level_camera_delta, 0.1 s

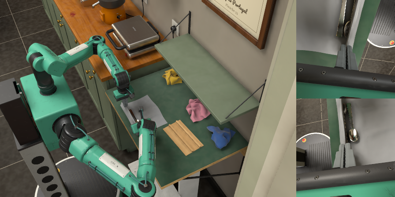R -137 1455 1183, -31 71 63, 90 1 44, 2. L -210 1458 1345, -1 100 0, -90 -1 -43, 2. Base. Camera 1504, -4 72 69, 100 5 0

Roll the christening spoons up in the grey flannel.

R511504505500500500498 L510505506500500500498
